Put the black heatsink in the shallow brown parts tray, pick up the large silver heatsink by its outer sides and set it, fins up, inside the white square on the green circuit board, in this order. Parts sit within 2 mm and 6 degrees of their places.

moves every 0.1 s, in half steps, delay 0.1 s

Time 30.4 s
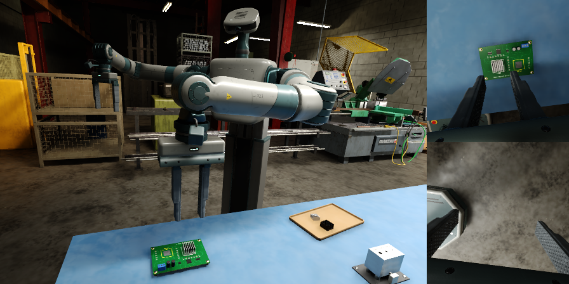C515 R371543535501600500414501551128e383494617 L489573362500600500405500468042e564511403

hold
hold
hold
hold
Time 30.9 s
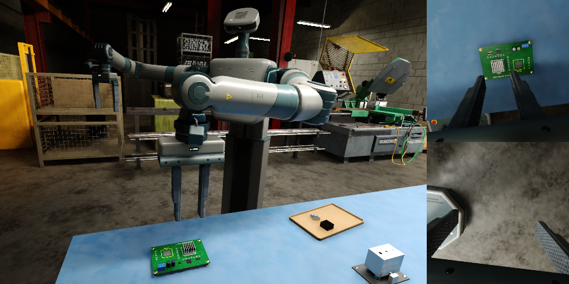C515 R371543535501600500414501551128e383493617 L489573362500600500405500468042e564511403

done
